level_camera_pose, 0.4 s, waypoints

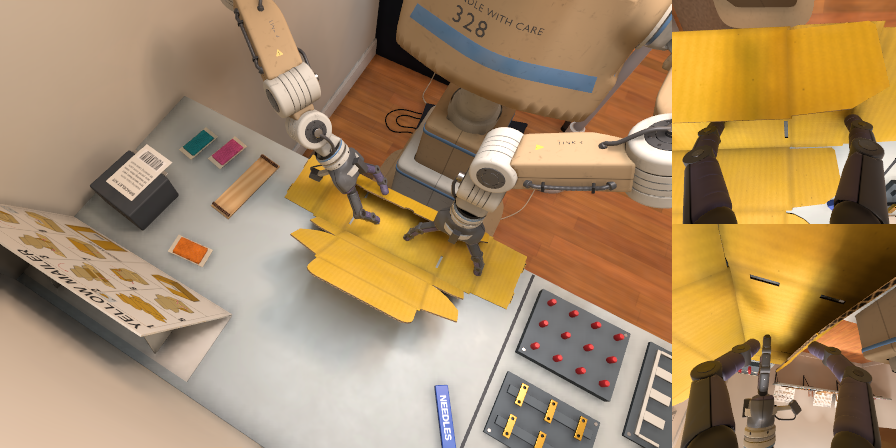R 96 819 410, 59 76 -26, 30 9 95, 56, tips 0 -36 146, 0 37 146. L 228 860 316, -7 99 -13, 88 0 -48, 126, tips 0 79 144, 0 -79 144. Base. Camera 873, 1 91 41, 100 -1 0
R524705352559576474530509595056t500500500i500500500 L557715329493599487588500452126t500500500i500500500 B500500500

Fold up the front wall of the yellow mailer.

R528701359557577470526518595046t500499500i500491499 L557717329493599488587500451126t500493503i500505502 B500499500
